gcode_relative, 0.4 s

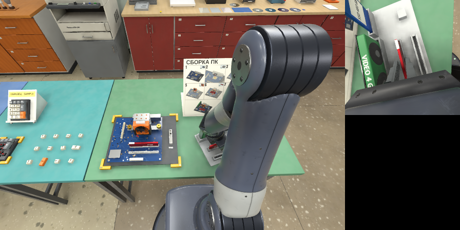R 361 -79 43, 16 -43 -89, -94 -35 0, 19. Base. Head 0 52. Camera 16 153 688, 62 0 -79, 0 -100 0

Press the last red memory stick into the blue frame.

G91 G1 X0.0 Y0.0 Z0.0 A0.0 B-0.2 C0.0 S0.0
